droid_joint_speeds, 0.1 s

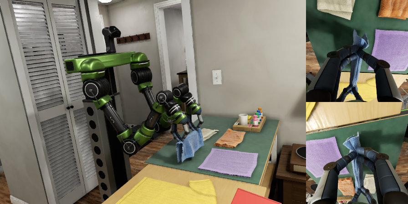R joints -18 20 126 -15 -108 -167, 521 -110 962, 0 0 -100, -100 8 0, 0, tips 0 -9 145, 12 7 146, -12 7 147. L joints -23 22 122 -14 -105 -167, 532 61 961, 0 0 -100, 100 -3 0, 0, tips 0 9 145, 12 -5 147, -12 -5 147. Torso joints 516. Base. Camera 1072 -1150 1437, -54 81 -22, 84 53 -12

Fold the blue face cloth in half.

[-0.02, -0.11, 0.05, -0.01, 0.06, 0.03, 1.00, 0.000, 0.000, 0.000, 0.000, 0.000, 0.000, 0.000, 0.000, 0.000, -0.02, -0.11, 0.05, -0.01, 0.05, 0.02, 1.00, 0.000, 0.000, 0.000, 0.000, 0.000, 0.000, 0.000, 0.000, 0.000, 0.000, 0.000, 0.000, 0.00]
